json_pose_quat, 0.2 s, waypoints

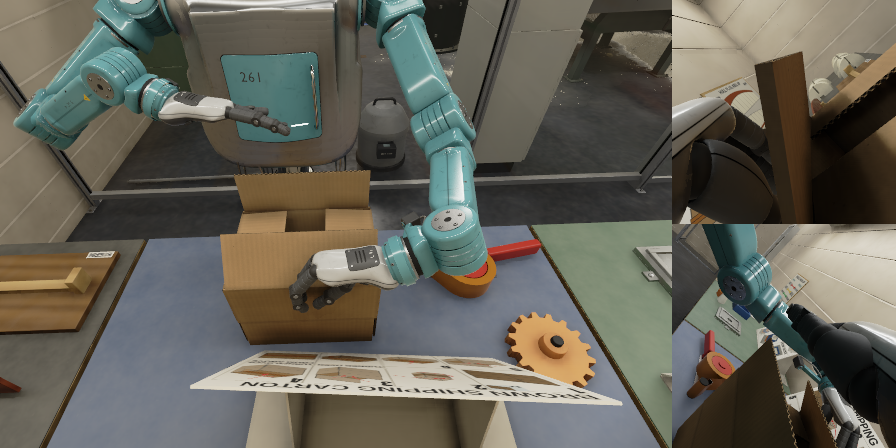R 340 -31 288, 13 42 -90, 21 87 44, 28, tips 56 104 75, 26 140 102, 4 153 102. L 573 86 184, 7 -50 -87, -10 86 -50, 8, tips 15 -35 124, 21 -59 125, 4 -58 125. Base. Camera 839 125 616, -70 0 -71, 2 100 -2
{"right": {"position": [0.340, -0.031, 0.288], "rotation": [0.038, 0.117, 0.967, 0.223], "gripper": 0.028, "thumb": [0.056, 0.104, 0.075], "index": [0.026, 0.140, 0.102], "middle": [0.004, 0.153, 0.102]}, "left": {"position": [0.573, 0.086, 0.184], "rotation": [0.019, -0.057, 0.964, -0.258], "gripper": 0.008, "thumb": [0.015, -0.035, 0.124], "index": [0.021, -0.059, 0.125], "middle": [0.004, -0.058, 0.125]}, "base": [0.000, 0.000, 0.000]}

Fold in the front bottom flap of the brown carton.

{"right": {"position": [0.326, -0.019, 0.239], "rotation": [0.061, 0.124, 0.972, 0.189], "gripper": 0.027, "thumb": [0.057, 0.104, 0.074], "index": [0.026, 0.143, 0.098]}, "left": {"position": [0.571, 0.083, 0.184]}}
